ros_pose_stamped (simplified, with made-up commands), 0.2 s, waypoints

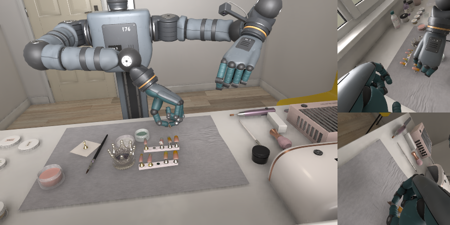R 436 142 43, 30 -5 -95, -3 100 -7, 0, tips 17 37 106, 19 52 108, 6 44 69, -10 41 61, -21 40 55. L 451 291 162, -15 -17 -97, -77 64 0, 24, tips 16 -20 107, 17 -74 107, 6 -44 74, -10 -41 66, -22 -39 60. Camera 983 102 384, -88 6 -47, 10 99 -5
right_pose: {position: {x: 0.4361, y: 0.1416, z: 0.0428}, orientation: {x: -0.022, y: 0.988, z: -0.030, w: 0.149}}
right_gripper: {position: 0.0000}
right_thumb: {thumb_x: 0.0173, thumb_y: 0.0373, thumb_z: 0.1064}
right_index: {index_x: 0.0190, index_y: 0.0522, index_z: 0.1081}
right_middle: {middle_x: 0.0061, middle_y: 0.0442, middle_z: 0.0686}
right_ring: {ring_x: -0.0096, ring_y: 0.0413, ring_z: 0.0610}
right_little: {little_x: -0.0212, little_y: 0.0403, little_z: 0.0553}
left_pose: {position: {x: 0.4506, y: 0.2912, z: 0.1618}, orientation: {x: 0.421, y: -0.900, z: 0.046, w: 0.103}}
left_gripper: {position: 0.0237}
left_thumb: {thumb_x: 0.0162, thumb_y: -0.0200, thumb_z: 0.1067}
left_index: {index_x: 0.0165, index_y: -0.0737, index_z: 0.1074}
left_middle: {middle_x: 0.0060, middle_y: -0.0436, middle_z: 0.0741}
left_ring: {ring_x: -0.0100, ring_y: -0.0405, ring_z: 0.0660}
left_little: {little_x: -0.0217, little_y: -0.0392, little_z: 0.0597}

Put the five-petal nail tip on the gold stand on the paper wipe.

right_pose: {position: {x: 0.4350, y: 0.1418, z: 0.0531}, orientation: {x: -0.021, y: 0.988, z: -0.031, w: 0.148}}
right_thumb: {thumb_x: 0.0174, thumb_y: 0.0389, thumb_z: 0.1057}
right_index: {index_x: 0.0191, index_y: 0.0499, index_z: 0.1069}
right_middle: {middle_x: 0.0060, middle_y: 0.0437, middle_z: 0.0689}
right_ring: {ring_x: -0.0097, ring_y: 0.0410, ring_z: 0.0611}
right_little: {little_x: -0.0209, little_y: 0.0403, little_z: 0.0553}
left_pose: {position: {x: 0.4498, y: 0.2918, z: 0.1618}, orientation: {x: 0.421, y: -0.900, z: 0.046, w: 0.103}}
left_gripper: {position: 0.0238}
left_thumb: {thumb_x: 0.0161, thumb_y: -0.0205, thumb_z: 0.1062}
left_index: {index_x: 0.0163, index_y: -0.0750, index_z: 0.1076}
left_middle: {middle_x: 0.0060, middle_y: -0.0439, middle_z: 0.0741}
left_ring: {ring_x: -0.0102, ring_y: -0.0400, ring_z: 0.0670}
left_little: {little_x: -0.0220, little_y: -0.0384, little_z: 0.0602}
